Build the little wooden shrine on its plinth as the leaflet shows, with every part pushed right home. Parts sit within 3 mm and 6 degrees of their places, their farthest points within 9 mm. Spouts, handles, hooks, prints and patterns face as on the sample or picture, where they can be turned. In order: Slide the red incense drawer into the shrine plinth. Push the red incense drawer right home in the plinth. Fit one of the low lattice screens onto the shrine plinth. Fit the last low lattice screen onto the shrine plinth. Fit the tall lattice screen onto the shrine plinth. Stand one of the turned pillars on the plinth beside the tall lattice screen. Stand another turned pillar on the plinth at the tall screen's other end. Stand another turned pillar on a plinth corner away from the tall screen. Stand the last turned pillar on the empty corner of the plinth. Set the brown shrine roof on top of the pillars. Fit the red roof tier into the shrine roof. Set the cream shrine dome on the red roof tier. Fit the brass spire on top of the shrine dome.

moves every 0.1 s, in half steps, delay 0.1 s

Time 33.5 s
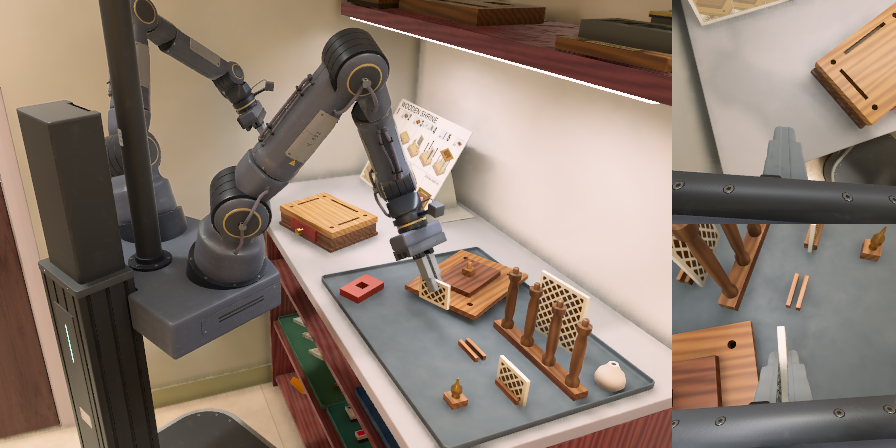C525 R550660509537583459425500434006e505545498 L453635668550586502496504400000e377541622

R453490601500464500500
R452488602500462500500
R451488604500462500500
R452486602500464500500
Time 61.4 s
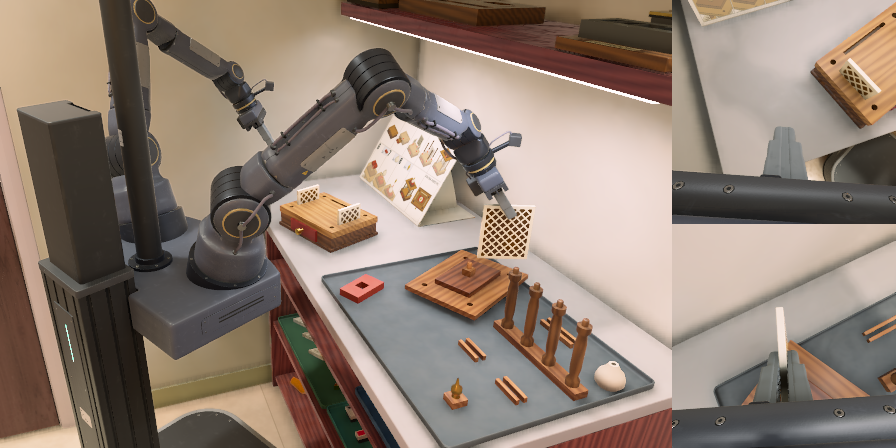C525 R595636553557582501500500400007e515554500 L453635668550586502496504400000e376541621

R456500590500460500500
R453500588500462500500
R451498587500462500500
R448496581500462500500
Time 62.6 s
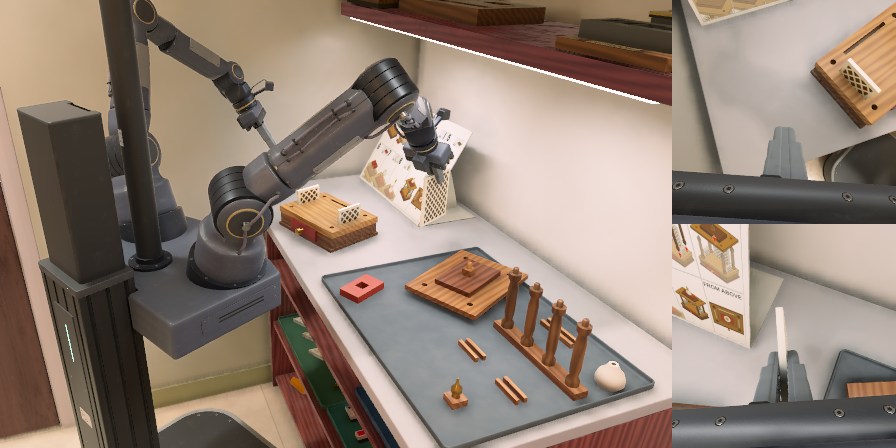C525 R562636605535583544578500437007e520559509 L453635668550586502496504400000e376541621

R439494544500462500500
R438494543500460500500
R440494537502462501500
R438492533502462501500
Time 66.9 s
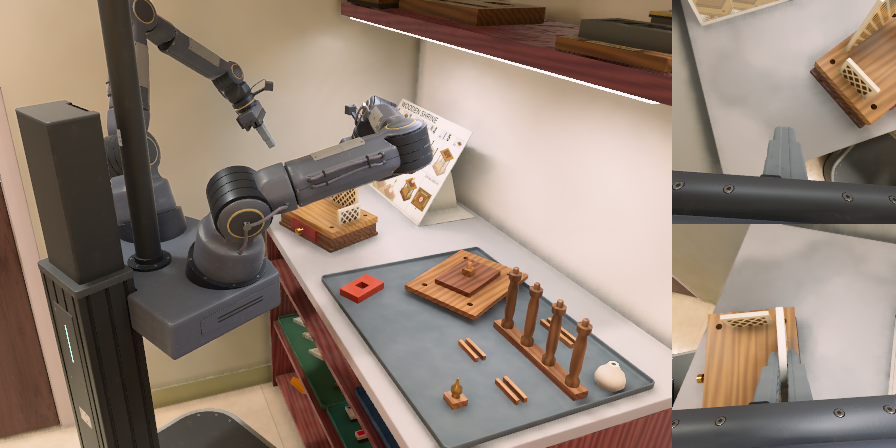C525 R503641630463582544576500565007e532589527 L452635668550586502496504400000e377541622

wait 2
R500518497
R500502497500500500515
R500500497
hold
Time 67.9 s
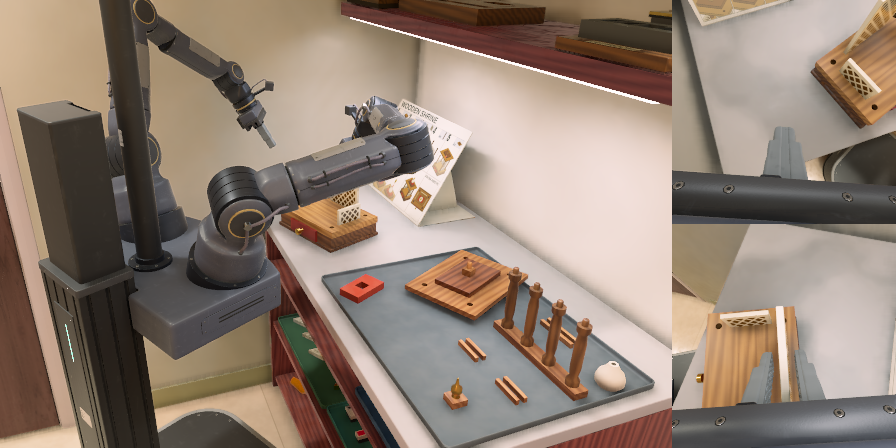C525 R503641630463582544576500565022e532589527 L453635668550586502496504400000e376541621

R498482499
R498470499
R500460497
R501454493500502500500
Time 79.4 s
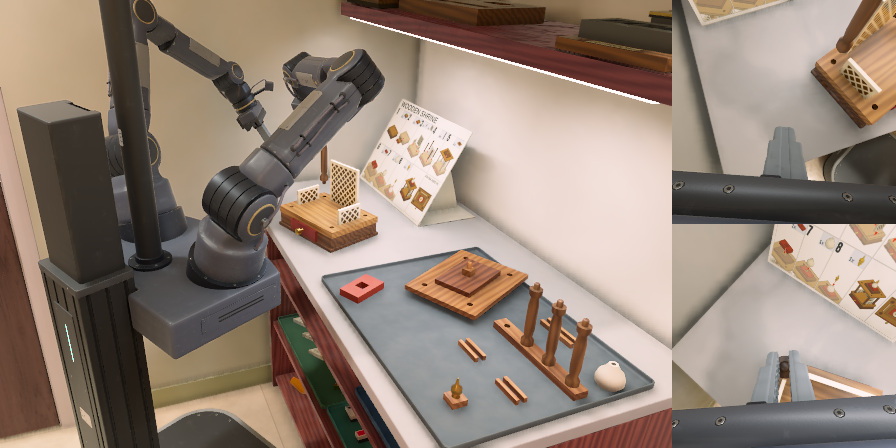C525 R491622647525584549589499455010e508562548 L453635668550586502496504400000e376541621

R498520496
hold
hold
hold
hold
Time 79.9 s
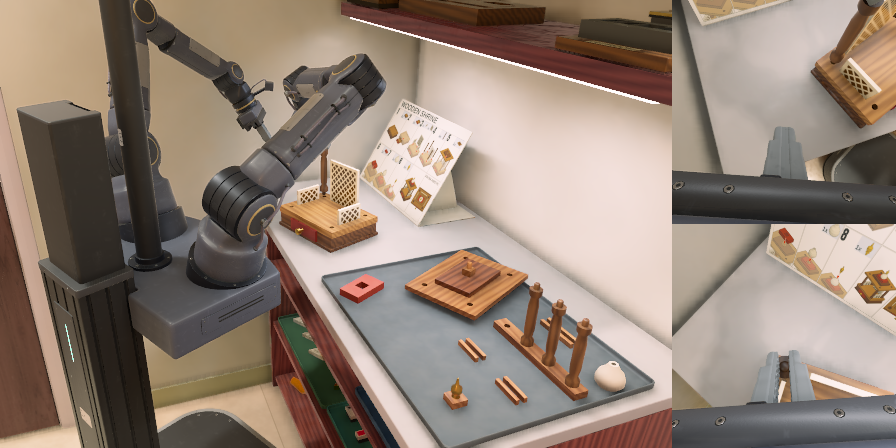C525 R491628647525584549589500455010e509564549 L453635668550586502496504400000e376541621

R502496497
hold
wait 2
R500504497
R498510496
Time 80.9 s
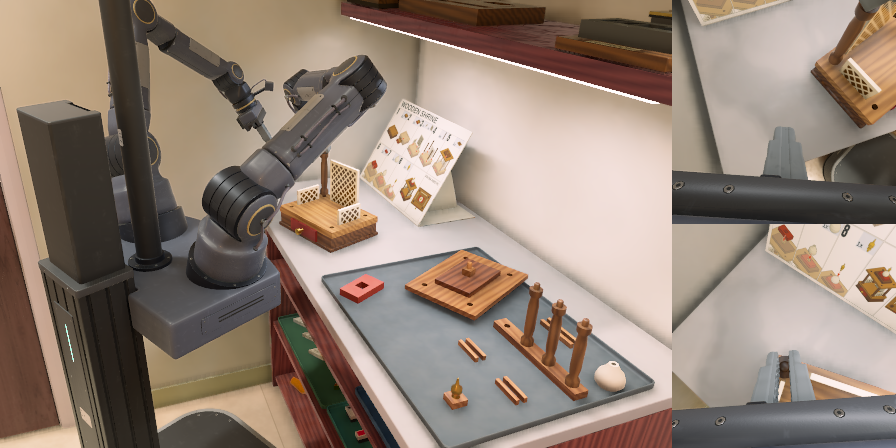C525 R491630647525584549589500455010e509564549 L453635668550586502496504400000e376541621

R502524497
R501524496
R502528497497500500500
R502534497
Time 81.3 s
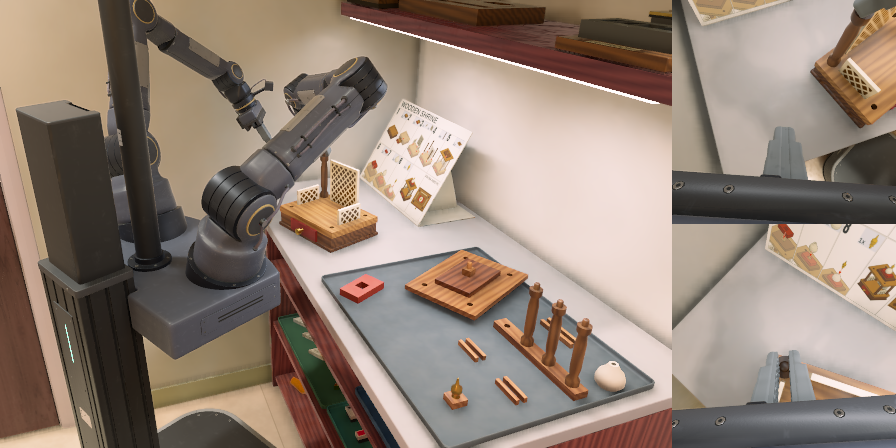C525 R491632647525583549589500455010e509565550 L452635668550586502496504400000e376541621

R504536495
R504536495495502503500
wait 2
R502518497496500502500
R500502497497500500516
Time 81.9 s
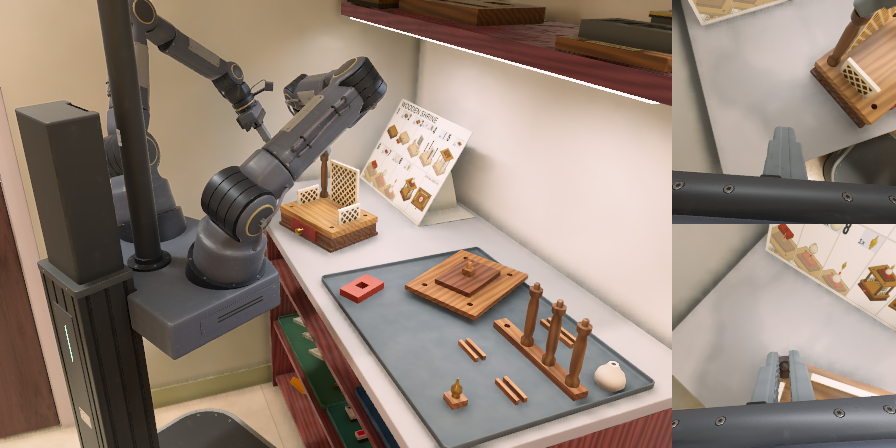C525 R491632647525583550589500455010e509565550 L452635668550586502496504400000e377541622

R500498497
hold
hold
hold
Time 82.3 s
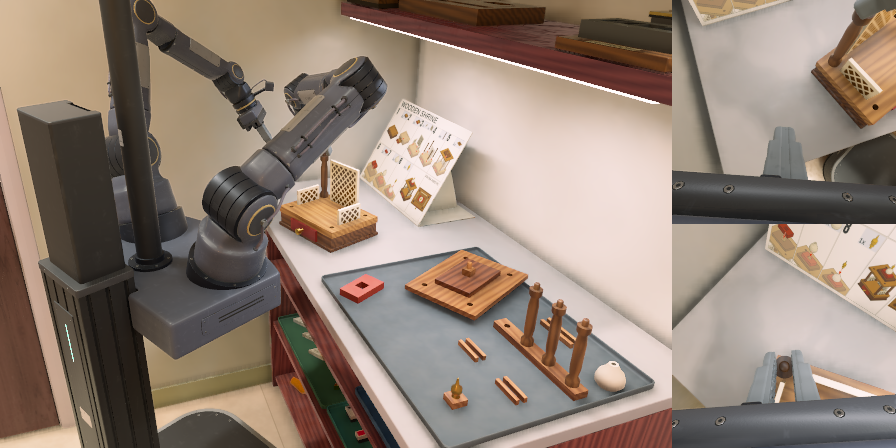C525 R491632647525584549589500455023e509565549 L453635669550586502496504400000e376541621

hold
R500496497
R500484497
R501472496e504498495
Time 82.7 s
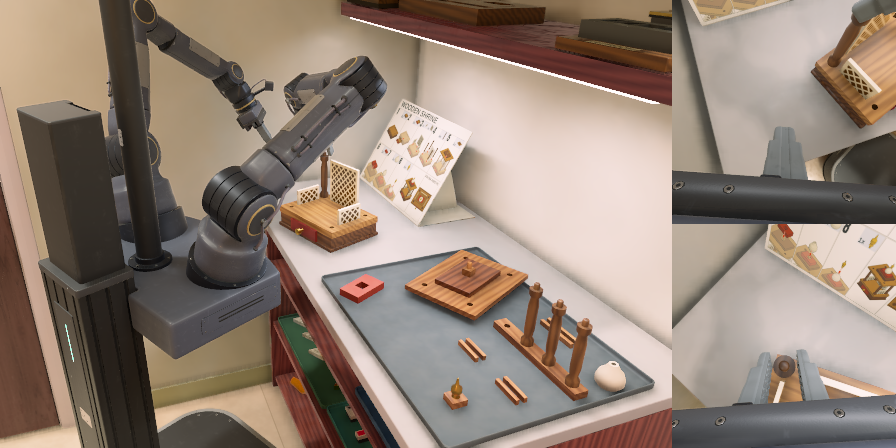C525 R491632647525584549589500455026e509565549 L453635668550586502496504400000e376541621

R504472488
R514476476500502500507
R530478450500508500500
R546480427500510500500
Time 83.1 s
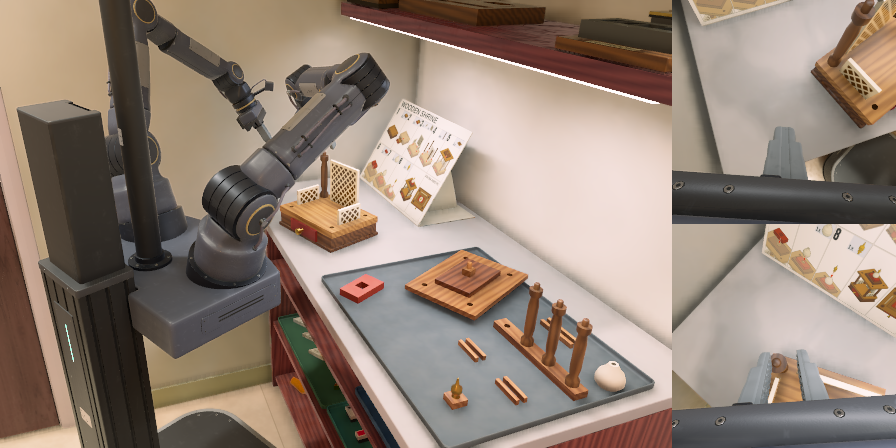C525 R494626643526584548589500454026e510563546 L453635668550586502496504400000e376541621

R555486411500512500500
R562492403500514500500
R560496402502514501500
R561498401500516500500e499476405
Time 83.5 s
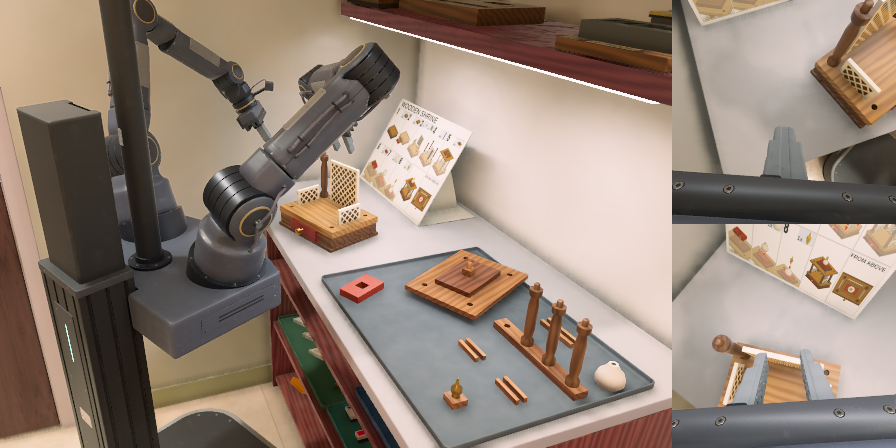C525 R506624624530583546584500445033e513555528 L453635668550586502496504400000e376541621

R563500402500516500500e493478410
R562502403500516500500e482474414
R563500402500518500500e471472418
R560502405500518500500
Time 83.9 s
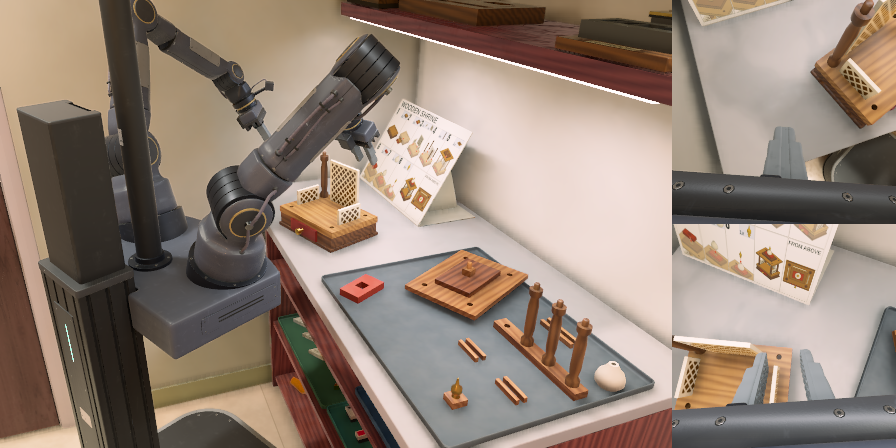C525 R520624603536583543577500436033e510549507 L453635668550586502496504400000e376541621

R563504402500518500500
R562504403500518500500
R560504405498518499500
R562506403498518499500
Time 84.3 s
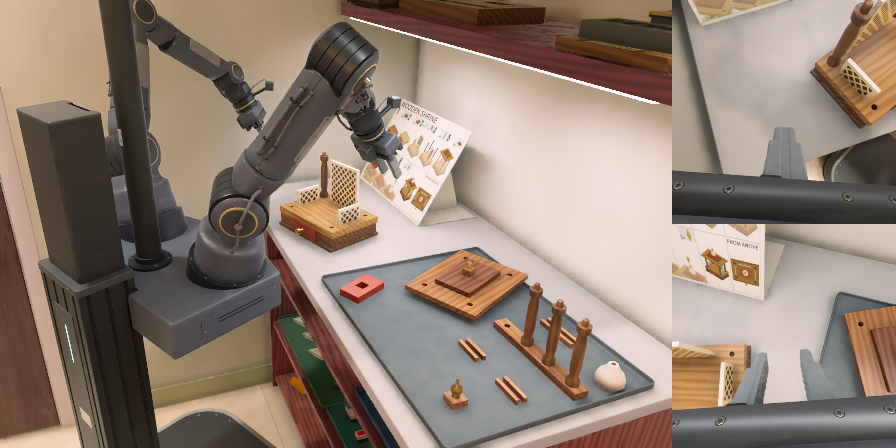C525 R534625582541583538567501426033e500543492 L453635668550586502496504400000e376541621

R563506399500520500500
R560506402501520498500
R561506401500520500500
R561506401500520500500
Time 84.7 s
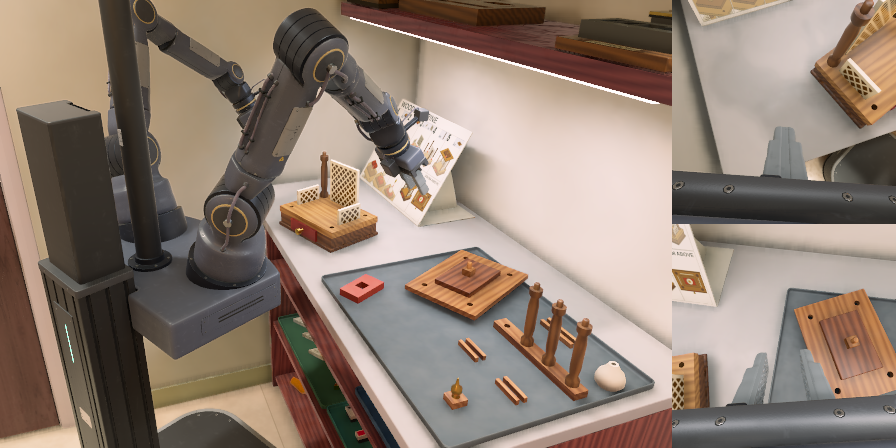C525 R547627561546583531556500417033e488537485 L453635668550586502496504400000e376541622

R561506401498520499500
R560506402498520499500
R557506402500520500500e497504488
R559504401500520500500
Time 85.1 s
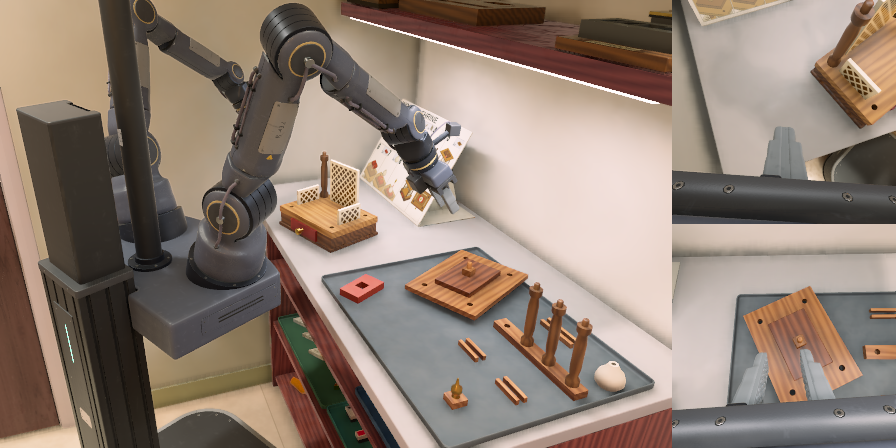C525 R561628540550583524543500410033e482536484 L453635668550586502496504400000e377541622

R558506398500520500500
R557504402500520500500
R557504400499520502500
R557504400499520502500
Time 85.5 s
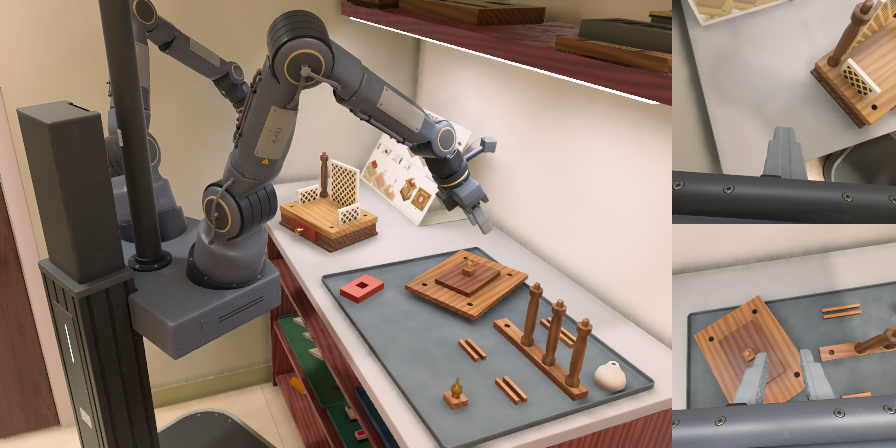C525 R574630519553583516528500404033e484538480 L453635668550586502496504400000e376541621

R557502400500520500500
R556502401500520500500
R550504405499520502500
R545504415499518502500
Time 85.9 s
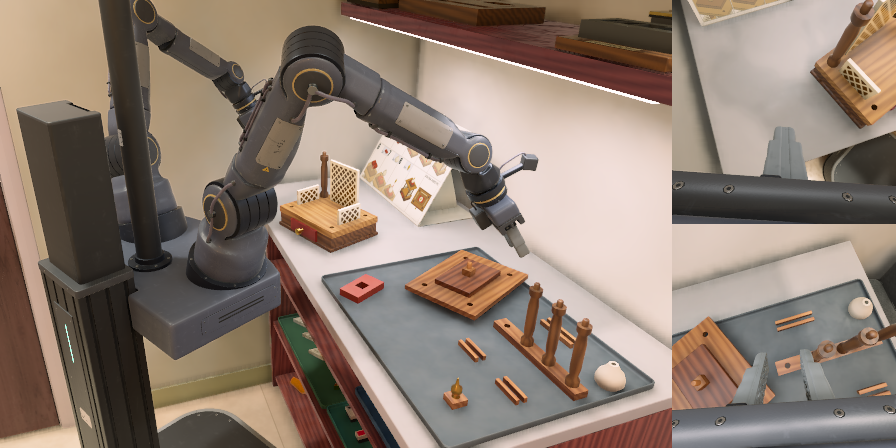C525 R587631497554584508514501401033e489542474 L453635668550586502496504400000e376541621

R530508440498512499500
R517510465498506499500
R506506487
hold
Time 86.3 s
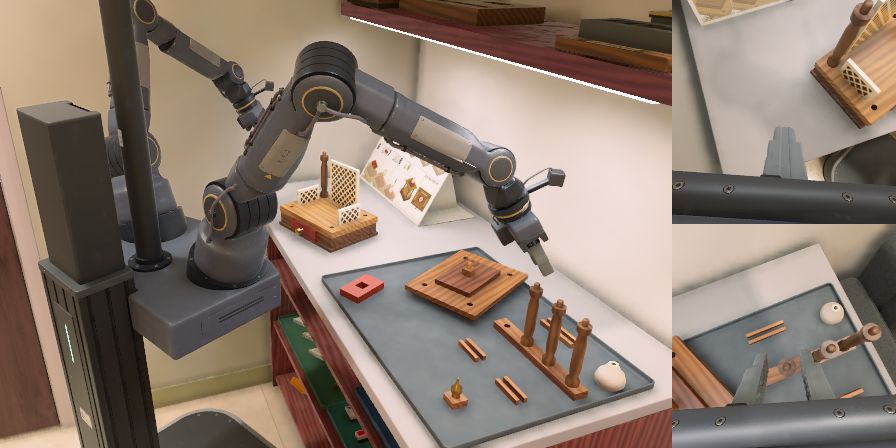C525 R593633485554584503506500400033e493547470 L453635668550586502496504400000e376541621

hold
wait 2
R498498499
R498502499
R497510498
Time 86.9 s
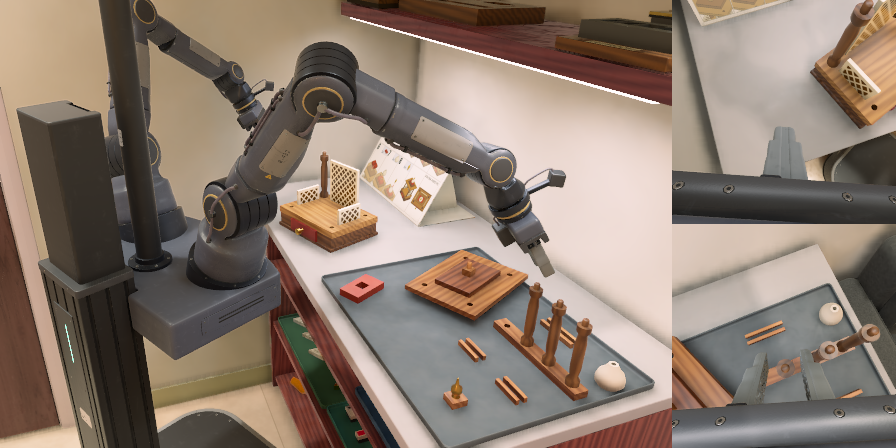C525 R593633485554584503506500400033e494547469 L453635668550586502496504400000e377541621

R496520499
R497530500
R498532499
R497524500
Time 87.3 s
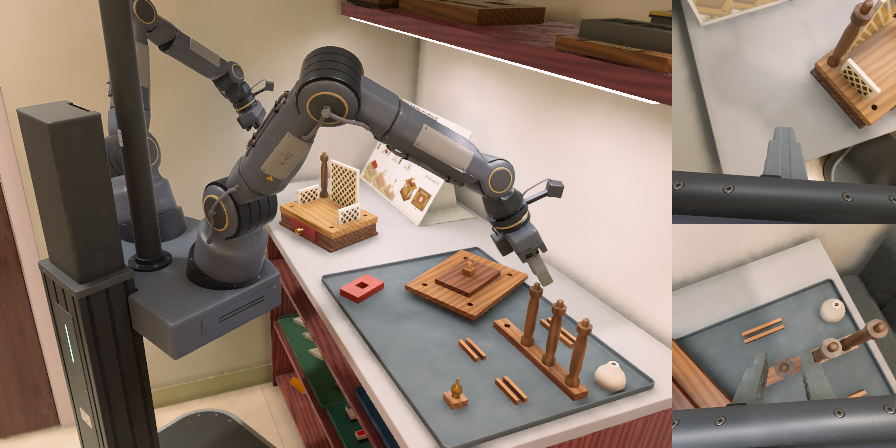C525 R593639485554584503506500400033e495549469 L453635668550586502496504400000e376541621

R496514499
R497504500
hold
R498498499
R498498499500500500467
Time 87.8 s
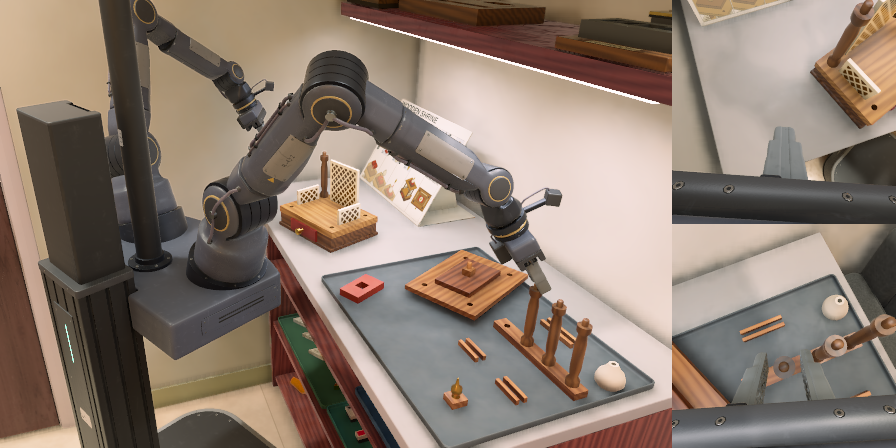C525 R593642485554584503506500400033e497550469 L453635668550586502496504400000e376541621

hold
hold
hold
hold
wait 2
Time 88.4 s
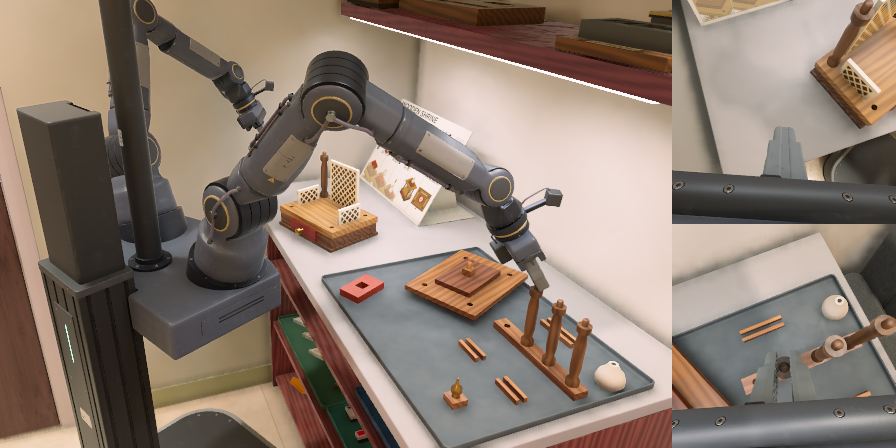C525 R593642485554584503506500400011e497550468 L453635668550586502496504400000e376541621

hold
R497494500
R498488499
R498476499
R497466500
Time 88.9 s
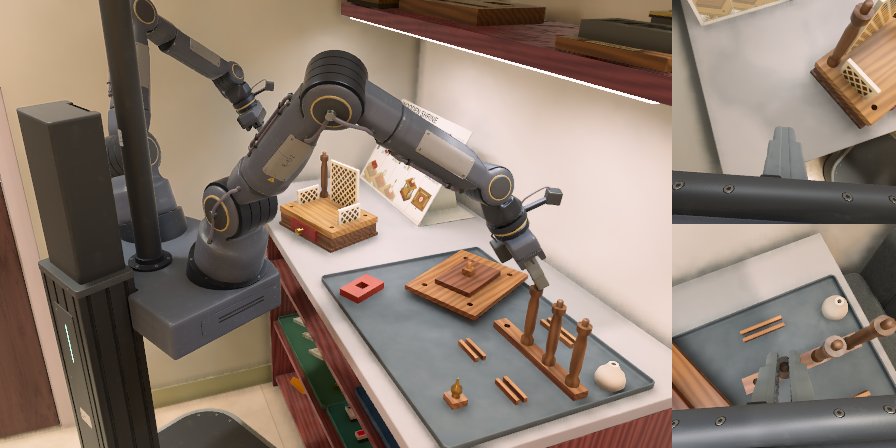C525 R593641485554584503506500400010e497550469 L453635668550586502496504400000e376541621

R496466499
R497472498
R498482499
hold
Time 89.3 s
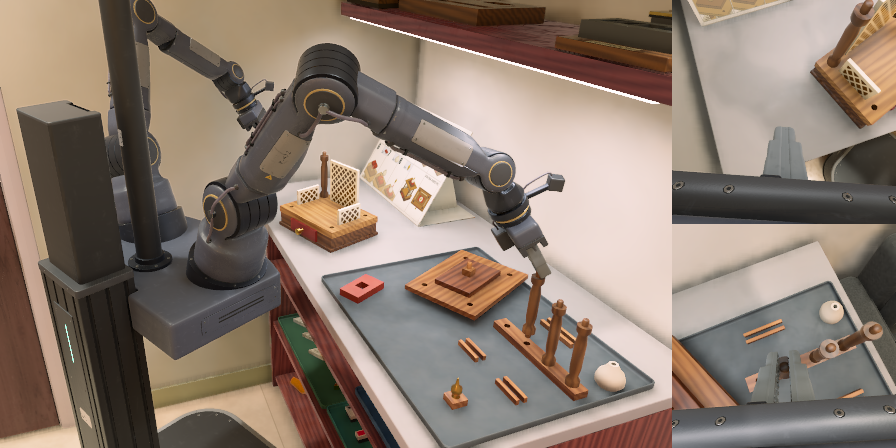C525 R593634485554584503506500400010e494548469 L453635668550586502496504400000e376541621

hold
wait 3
R496498502
hold
hold
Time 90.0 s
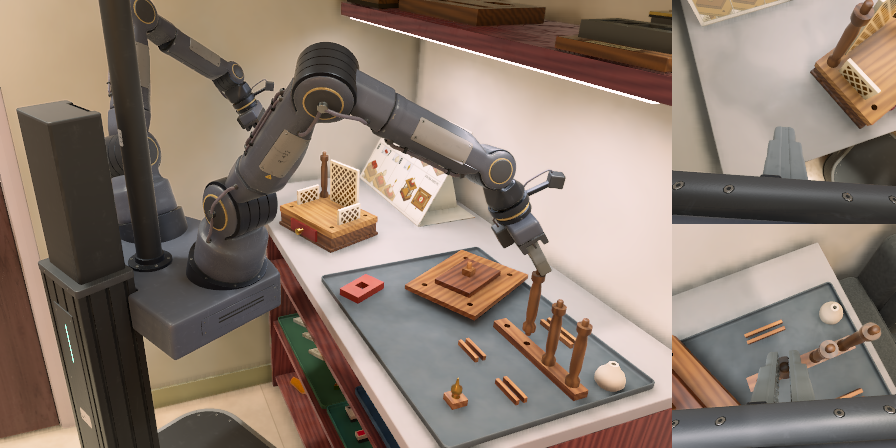C525 R593634486554584503506500400010e494547469 L453635668550586502496504400000e377541621

hold
R499492507
R499484520501496498500
R503480548501488498500
R504480575500482497500
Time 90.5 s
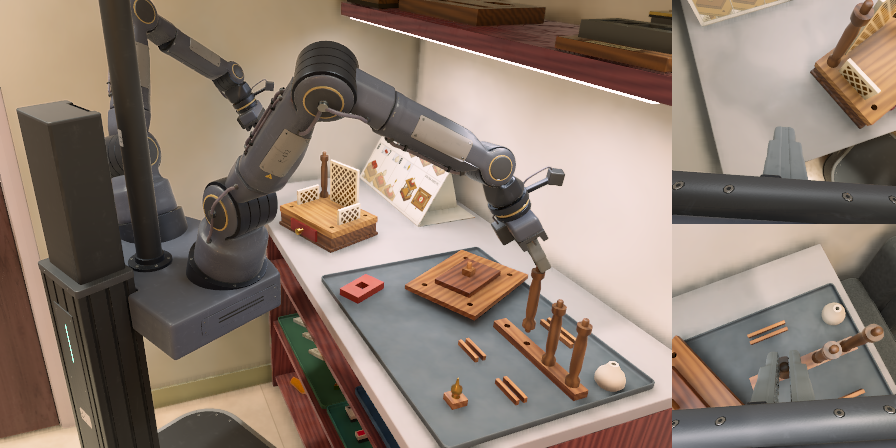C525 R593632488554584504507500400010e494547470 L453635668550586502496504400000e376541621

R502482594500480497500
R496486604501480498500
R491488608501480498500
R484490607501480498500e519506515
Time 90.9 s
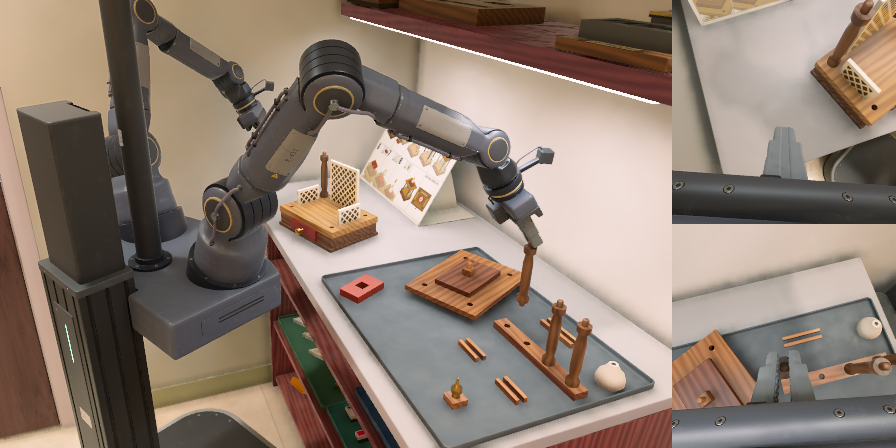C525 R594629507554583512521500402010e496547473 L453635668550586502496504400000e377541621

R473492604501480498500e516502515
R468492605501482498500e514498521
R462492603501484498500e512496527
R454494599501486498500e509496527
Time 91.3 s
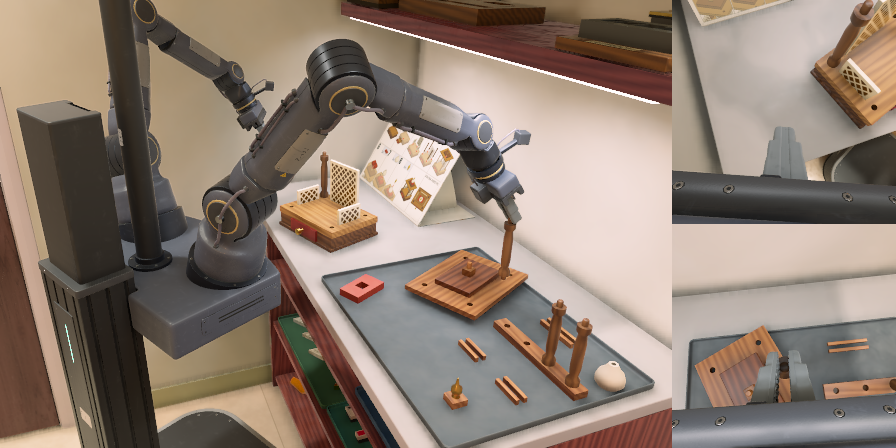C525 R589627530553583520535500406010e500547477 L453635668550586502496504400000e377541621

R448492597501486498500e509496527
R444492596500486500500
R442494589500486500500
R437496585500486500500
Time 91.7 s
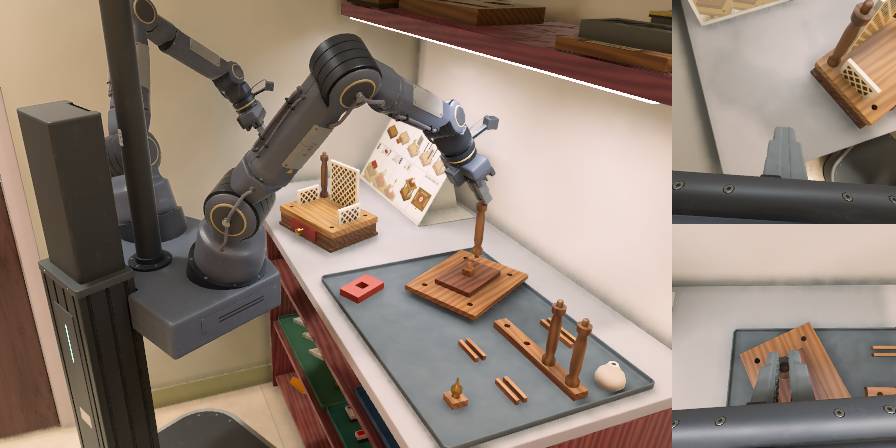C525 R579626552551582526545500411010e501546483 L453635668550586502496504400000e376541621

R431496586500486500500
R428496584500486500500
R425496581500486500500
R425496578500486503500
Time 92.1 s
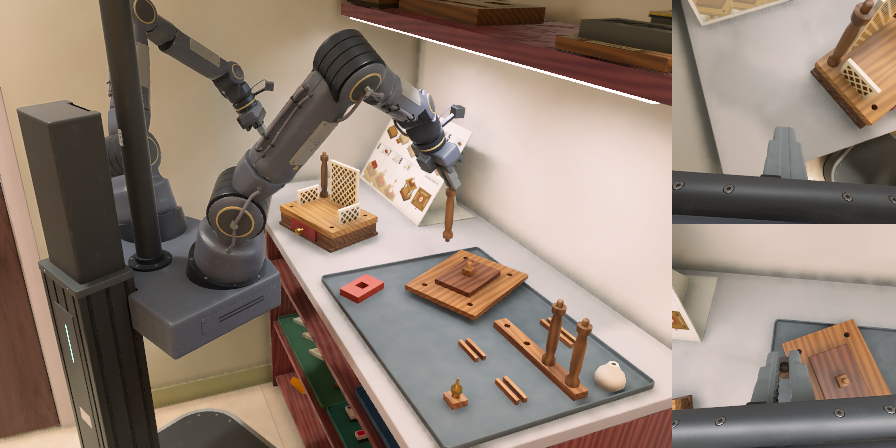C525 R565626571548582530554499416010e503545490 L453635668550586502496504400000e376541621

R423496577500484503500
R422498576499482502500e521512535
R420498574500480500500e521514537
R419498573499478502500e520512542
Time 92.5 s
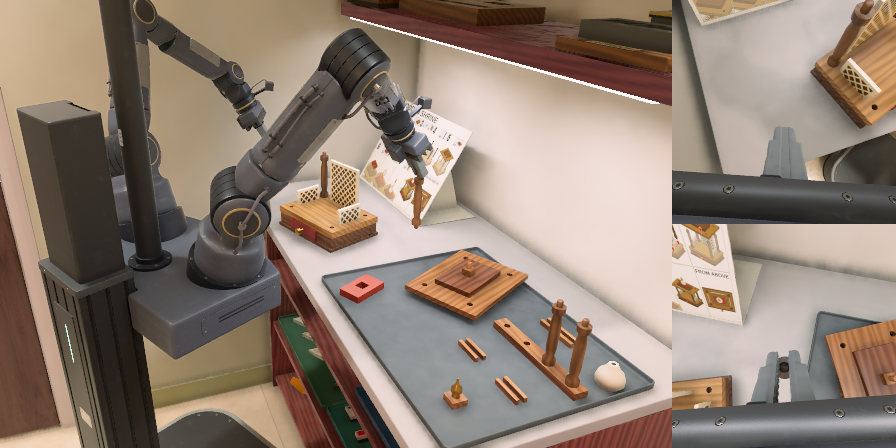C525 R548625588543583535564500423010e506546497 L453635668550586502496504400000e376541621

R416496574499476502500e519512546
R416498574499474502500e520516549
R426502564499474502500e519518546
R435504556499474502500e518518542
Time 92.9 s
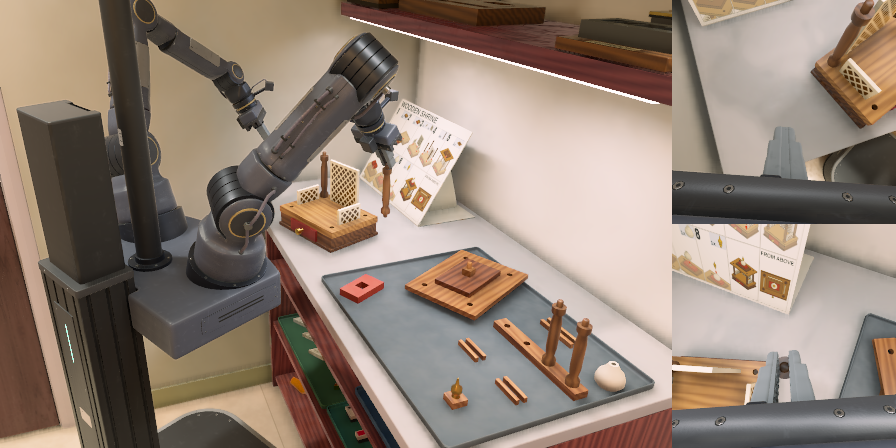C525 R530625605536584541576499436010e510549507 L453635668550586502496504400000e376541621

R452508541500480500500e514516534
R473510522502490501500
R489506507502496501500
hold
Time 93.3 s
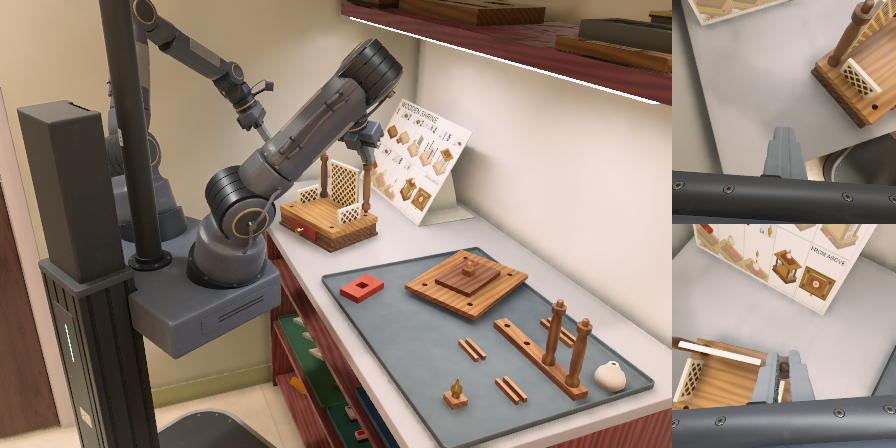C525 R520627614529584545585500447010e513552514 L453635668550586502496504400000e376541621

R500498497
hold
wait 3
R501498496
hold
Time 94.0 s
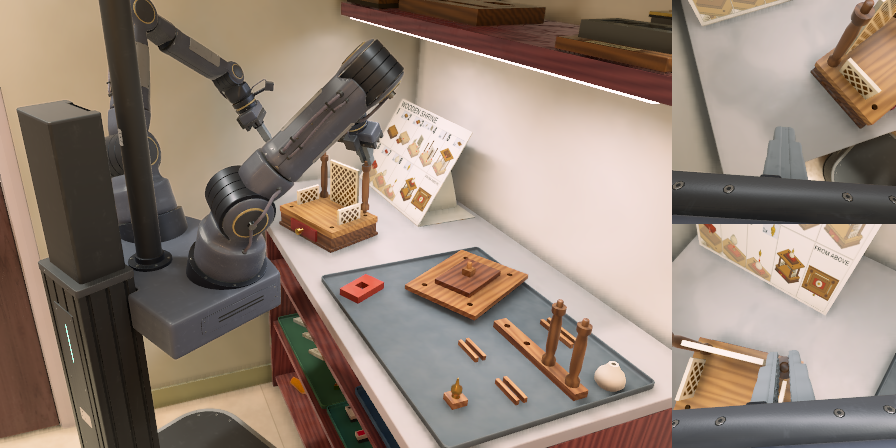C525 R519627614528584546585500447010e513552514 L453635668550586502496504400000e376541621

hold
hold
R500504500
R500510500
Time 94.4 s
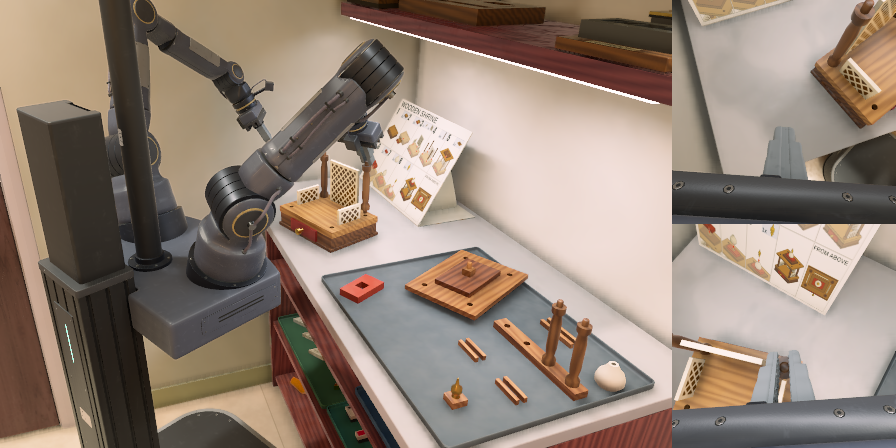C525 R520627614528584546585500447010e513552514 L453635668550586502496504400000e376541621

R500512497
R498512496
R500514497
R500520497
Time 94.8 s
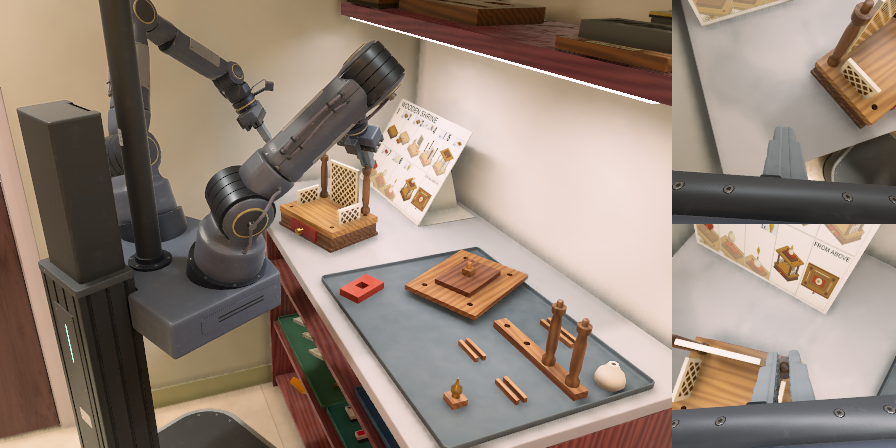C525 R520630614529584546585500447010e514553515 L453635668550586502496504400000e376541621

R501526498497500500500
R501526498
R501526496
R501532496498502503500
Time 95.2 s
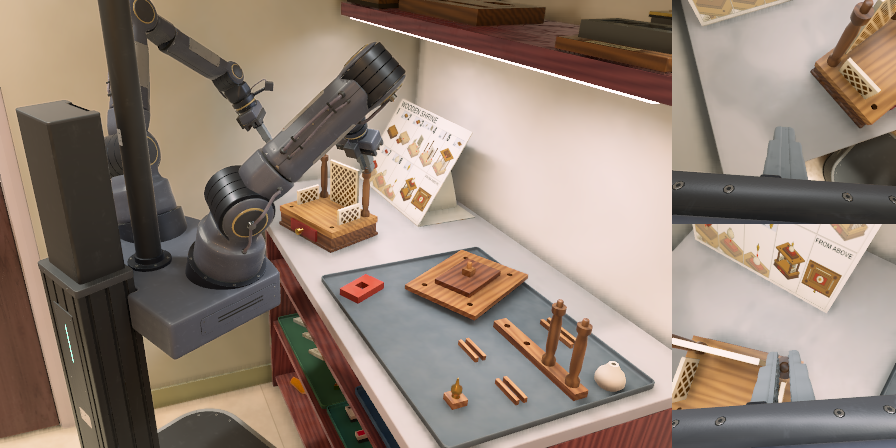C525 R520632615529584546585500448010e514554516 L452635668550586502496504400000e377541622

R504534495
hold
hold
R501518496496500502500
R500504497497500500516
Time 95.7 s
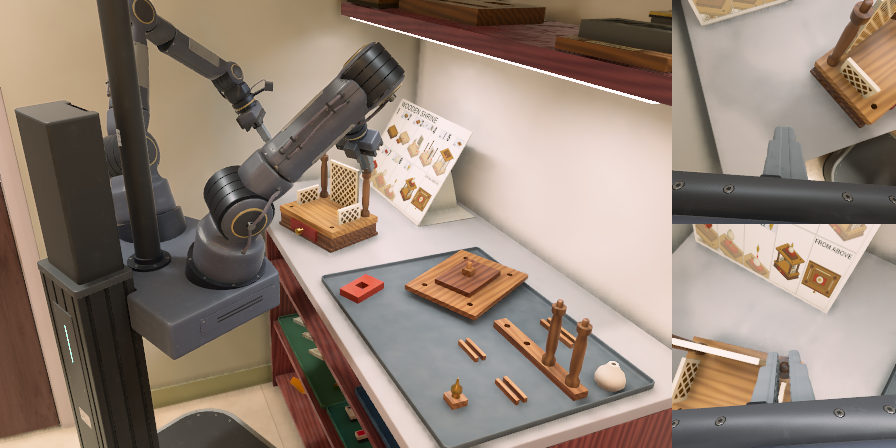C525 R520632614529584546585500447010e514554516 L452635668550586502496504400000e377541622

R500500497
hold
hold
hold
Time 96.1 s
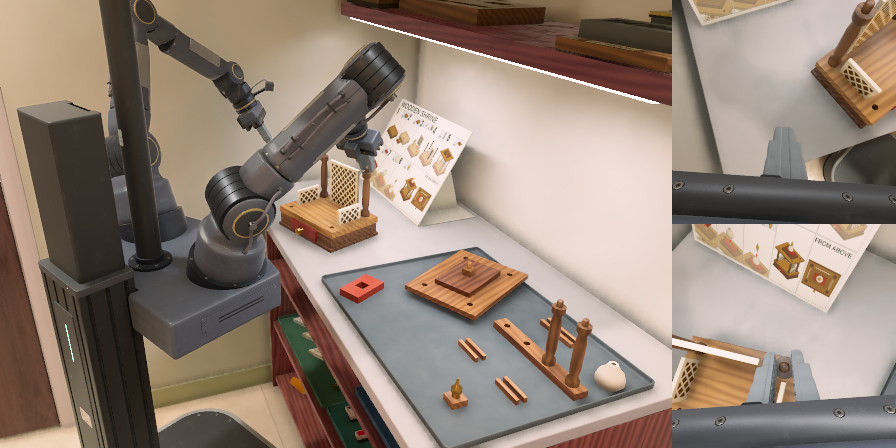C525 R520632614529584546585500447023e514553516 L453635668550586502496504400000e376541621

hold
R498496499
R498484499
R500472497
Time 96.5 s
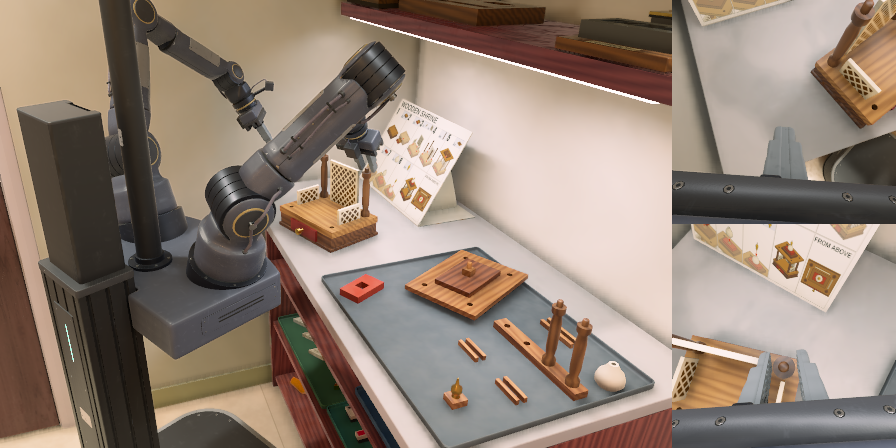C525 R520632614529584545585499447026e514553516 L453635668550586502496504400000e376541621

R504470488
R510474475500502500508
R523480449501504498500
R535484423503508500500
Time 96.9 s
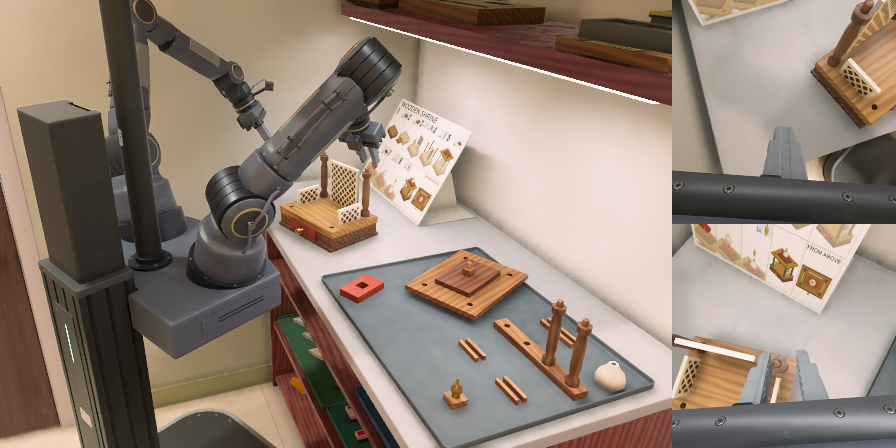C525 R521626611529584545584500446026e512551512 L453635668550586502496504400000e376541621

R545490405503510500500
R547494402501512498500e459474426
R554500397501518498500e451474433
R554502400500520500500
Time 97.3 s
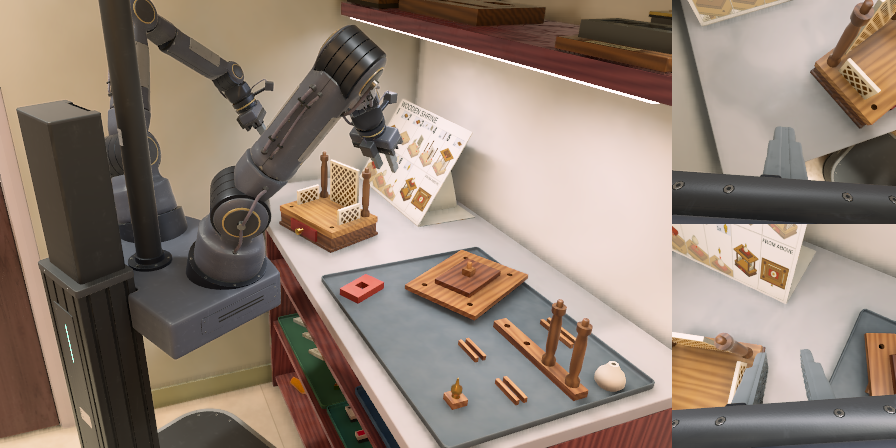C525 R532624590534583544580500439034e504544495 L453635668550586502496504400000e376541621

R554502403500522500500
R557502400500524500500
R558506398500524500500
R559506401501526498500
